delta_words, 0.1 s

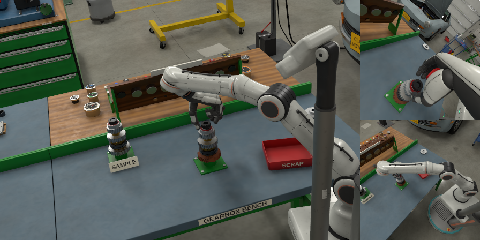R -18 1031 1620, -1 100 2, 85 0 52, 58, tips 21 27 177, 34 106 178, 9 106 178, -14 57 94, -30 56 84. Base. Camera 1249, -6 53 85, 99 12 0

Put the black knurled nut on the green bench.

R down 2 near 1 cw 1 open 1t500499500i500500500m500500500r500500501l500500500 B500500500
